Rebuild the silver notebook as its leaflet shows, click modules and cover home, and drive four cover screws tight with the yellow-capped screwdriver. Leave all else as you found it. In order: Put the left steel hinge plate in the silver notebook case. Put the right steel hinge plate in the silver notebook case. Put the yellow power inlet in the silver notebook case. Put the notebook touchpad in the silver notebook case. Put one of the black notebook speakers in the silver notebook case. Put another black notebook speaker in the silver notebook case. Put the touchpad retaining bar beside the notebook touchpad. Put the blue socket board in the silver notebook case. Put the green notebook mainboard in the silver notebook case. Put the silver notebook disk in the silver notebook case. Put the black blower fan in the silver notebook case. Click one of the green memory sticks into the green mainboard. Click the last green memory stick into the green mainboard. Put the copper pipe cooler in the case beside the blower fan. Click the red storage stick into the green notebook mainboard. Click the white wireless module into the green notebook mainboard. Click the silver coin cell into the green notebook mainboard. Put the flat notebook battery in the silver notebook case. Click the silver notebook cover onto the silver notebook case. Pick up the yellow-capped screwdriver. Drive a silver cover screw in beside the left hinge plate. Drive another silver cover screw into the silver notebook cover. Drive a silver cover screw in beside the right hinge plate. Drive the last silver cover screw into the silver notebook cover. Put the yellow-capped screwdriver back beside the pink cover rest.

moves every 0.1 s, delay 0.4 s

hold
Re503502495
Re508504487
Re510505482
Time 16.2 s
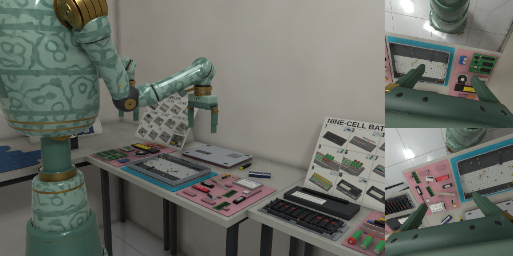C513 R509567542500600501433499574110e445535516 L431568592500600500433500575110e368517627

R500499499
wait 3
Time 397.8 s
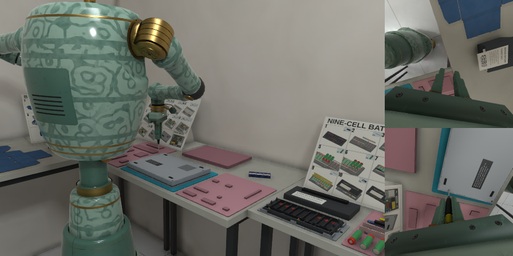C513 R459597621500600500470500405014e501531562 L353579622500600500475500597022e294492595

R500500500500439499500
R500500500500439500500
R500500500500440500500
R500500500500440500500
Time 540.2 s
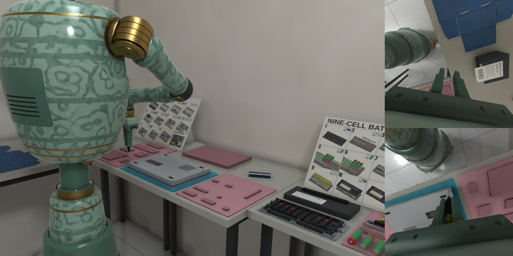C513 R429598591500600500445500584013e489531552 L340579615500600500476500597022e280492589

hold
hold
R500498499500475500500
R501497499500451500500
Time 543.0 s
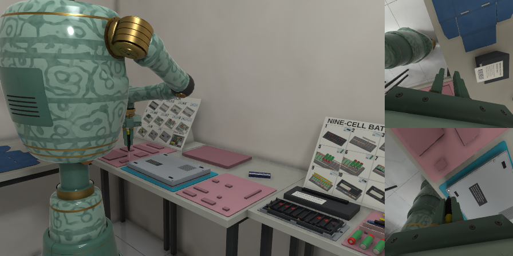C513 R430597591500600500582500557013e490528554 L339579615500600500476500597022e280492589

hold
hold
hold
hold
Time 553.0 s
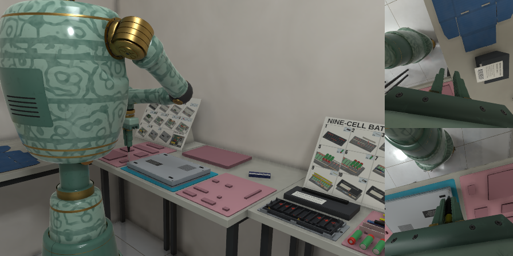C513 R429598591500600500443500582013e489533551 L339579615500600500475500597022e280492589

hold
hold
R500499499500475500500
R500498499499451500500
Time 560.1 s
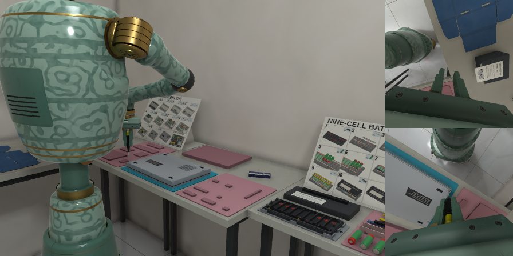C513 R429598591500600500403500523013e490522557 L339579615500600500475500597022e280492589

R500499500500514500500
hold
R500500499
R501500499500496500500
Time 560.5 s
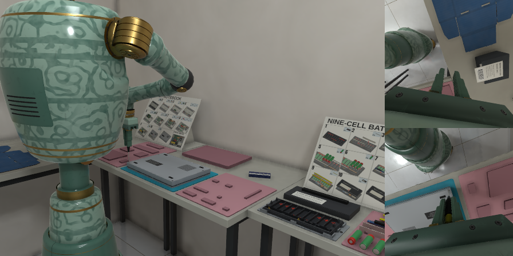C513 R429598591500600500446500584013e490522557 L339579615500600500475500597022e280492589

R501499499500476500500
R501497499500453500500
R500497499500442499500
R500498500500440499500
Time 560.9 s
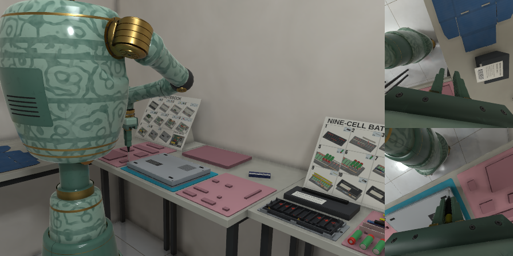C513 R429598591500600500445500583013e490522558 L339579615500600500475500597022e280492589

R500499500500439499500
R501499500500440499500
R501499499500440499500
R501500500499439500500
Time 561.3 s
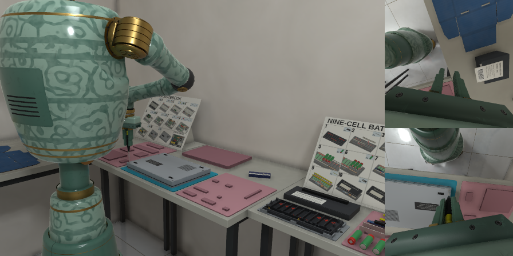C513 R429598591501600500402500522013e490522558 L339579615500600500475500597022e280492589

R501500500499439500500
R501500500500440500500
R500499500500439500500
R500499501500439499500
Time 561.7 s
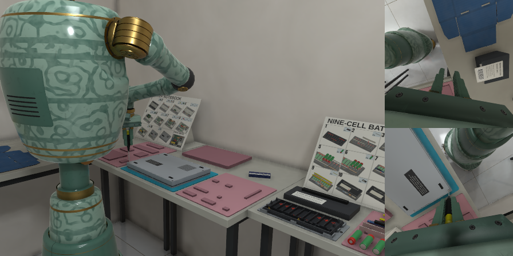C513 R430597591500600500421501438013e491521558 L339579615500600500475500597022e280492589

R500499501500439499500
R500500500500439500500
R500500500500440500500
R500500500500444499500
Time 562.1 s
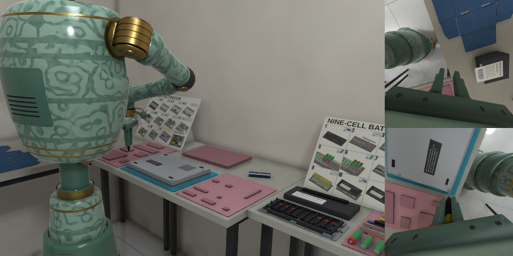C513 R430597591500600500498500400013e491521558 L340579615500600500475500597022e280492589

R499499500500464499500
R499499500500486500500
hold
R500500499500500500500
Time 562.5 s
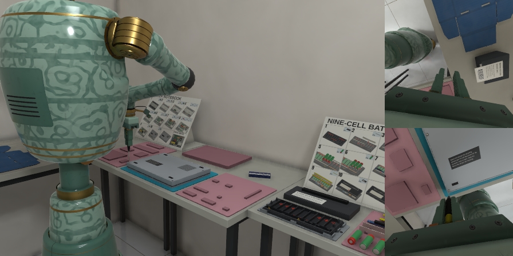C513 R430597591500600500580500439013e491521558 L340579615500600500475500597022e280492589

hold
R500500500
hold
hold
hold
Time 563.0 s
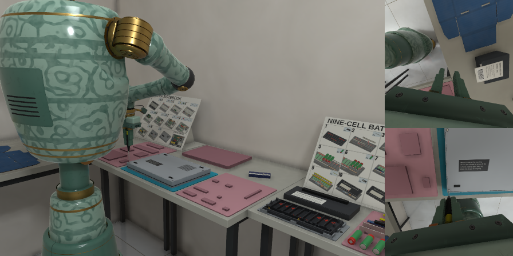C513 R430597591500600500583500444013e490521558 L339579615500600500475500597022e280492589

R500500500500475500500
R500500500500450500500
R500500499500440500500
R500500499500439499500
R499501499500439499500
R499500500500440500500
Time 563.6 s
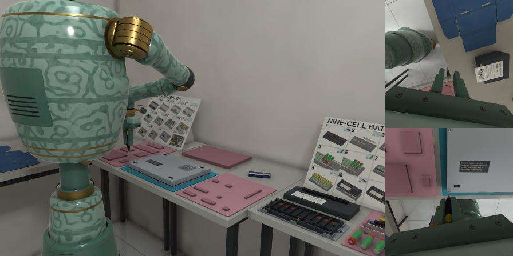C513 R430598592500600500594500465013e490521558 L339579615500600500475500597022e280492589

R500501499500440500500
R500501499500447500500
R500500499500488500500
R501499500500533501500
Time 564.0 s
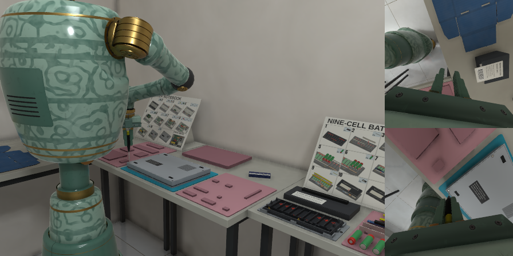C513 R429598591500600500581500559012e490521558 L339579615500600500475500597022e280492589

R501499501500556501500
R501500501499560500500
R500500500499560500500
R500500500500560500500
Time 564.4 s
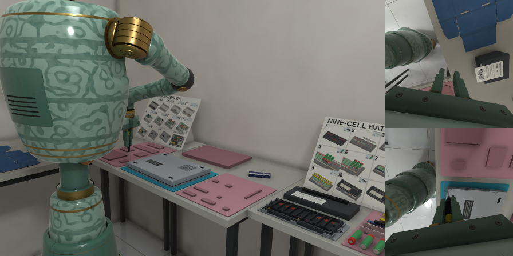C513 R429598591500600500559500581012e490522558 L339579615500600500475500597022e280492589

R501499500500561500500
R501499499500561500500
R500500499501561499500
R500500499501560499500
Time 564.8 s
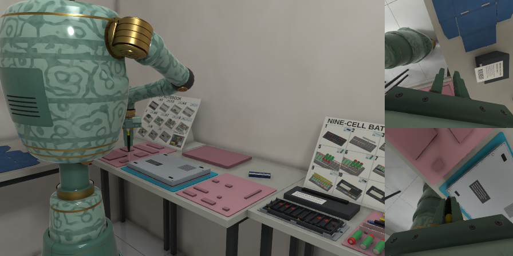C513 R429598592499600499600501506012e490522558 L339579615500600500475500597022e280492589

R500499499500560500500
R500499499500561501500
R500500499501560501500
R500500498501560501500
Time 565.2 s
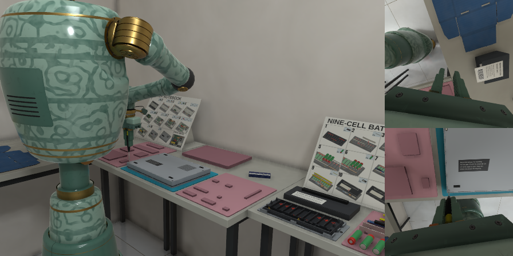C513 R430598591500600500559500420012e490522558 L339579615500600500475500597022e280492589

R500500498500561501500
R500500499500562501500
R500500500500561501500
R499499500500560501500
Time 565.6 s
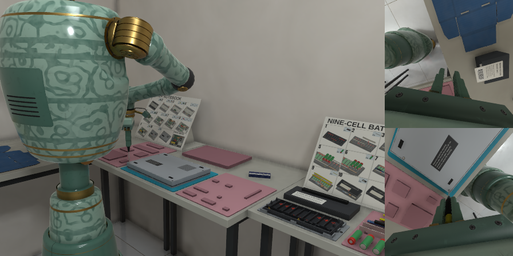C513 R430598591500600501476501403012e491522557 L340579615500600500475500597022e280492589

R499499500499561500500
R499500500499561500500
R499500500500561500500
R499499499501561500500
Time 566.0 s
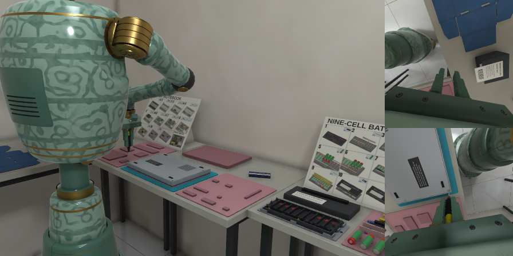C513 R430598591500600501414500449012e491522557 L339579615500600500475500597022e280492589

R500499500501561500500
R500500500500557500500
R499500500500536501500
hold
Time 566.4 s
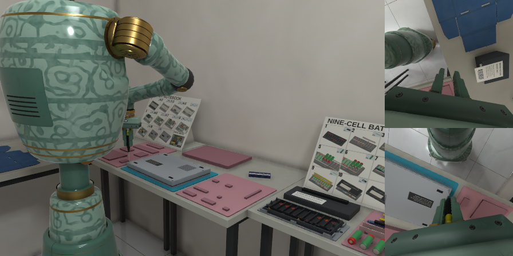C513 R429598591501600500410501544012e490522558 L339579615500600500475500597022e280492589

R500499500500502500500
hold
hold
R500499499500476500500
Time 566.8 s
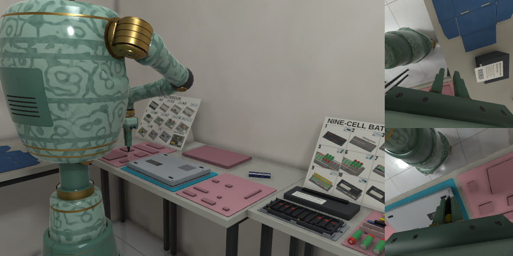C513 R429598591500600499446500584012e490522558 L339579615500600500476500597022e280492589

R501498499500451500500
R501497499500440499500
R501498499500440499500
R500499499500440500500
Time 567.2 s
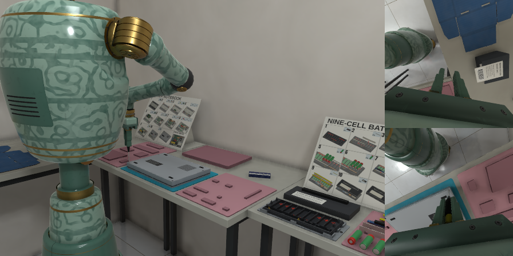C513 R429598591500600499444501583012e490522558 L339579615500600500475500597022e280492589

R501499499500439500500
R501499500500439500500
R501500500500440500500
R501500500500440499500
